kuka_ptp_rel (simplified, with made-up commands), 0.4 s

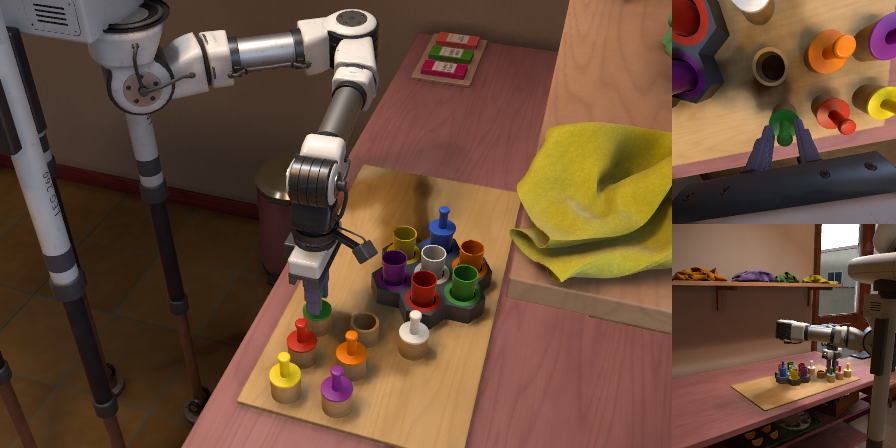R joints -39 93 96 125 91 84 93, 601 -157 72, 0 0 -100, 1 -100 0, 28. Torso joints 662. Base. Camera 895 -938 888, -25 74 -62, 95 32 0

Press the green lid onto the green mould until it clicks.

PTP_REL {A1 0.11, A2 -0.45, A3 1.00, A4 -0.17, A5 0.87, A6 -0.57, A7 -0.01}
GRIP(22.6)
